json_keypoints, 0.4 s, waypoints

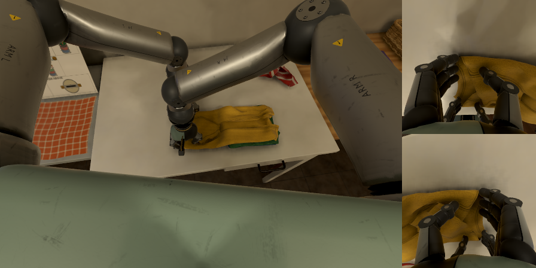R 386 92 847, 2 1 -100, -12 99 0, 38, tips 0 -29 145, 23 27 147, 0 27 147, -23 27 147. L 513 116 845, -4 -2 -100, 14 -99 1, 39, tips 0 29 145, 23 -27 146, 0 -28 147, -23 -27 146. Base. Head 6 64. Camera 117 7 1496, 43 4 -90, 10 -100 0
{"right": {"points": [384.3, 91.2, 966.8, 390.1, 63.2, 846.7, 382.8, 120.8, 847.0], "thumb": [0.0, -28.7, 144.7], "index": [23.0, 27.3, 146.9], "middle": [0.0, 27.1, 146.8], "ring": [-23.0, 27.1, 146.7]}, "left": {"points": [517.7, 118.0, 964.5, 516.8, 87.1, 844.9, 508.8, 145.2, 844.3], "thumb": [0.0, 28.7, 145.0], "index": [23.0, -27.3, 146.2], "middle": [0.0, -27.6, 146.6], "ring": [-23.0, -26.9, 146.3]}, "base": [0.0, 0.0, 0.000], "head": [0.098, 1.122]}

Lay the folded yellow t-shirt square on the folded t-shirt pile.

{"right": {"points": [384.0, 89.2, 964.0, 390.0, 62.9, 843.5, 382.7, 120.5, 844.6], "thumb": [0.0, -29.2, 144.8], "index": [23.0, 27.7, 147.0], "middle": [0.0, 28.0, 146.8], "ring": [-23.0, 26.9, 146.7]}, "left": {"points": [518.6, 117.2, 960.4, 516.8, 87.5, 840.5, 508.6, 145.7, 840.5], "thumb": [0.0, 29.3, 144.4], "index": [23.0, -27.4, 146.2], "middle": [0.0, -27.4, 146.4], "ring": [-23.0, -27.0, 146.4]}, "base": [0.2, -0.7, 0.000], "head": [0.090, 1.116]}
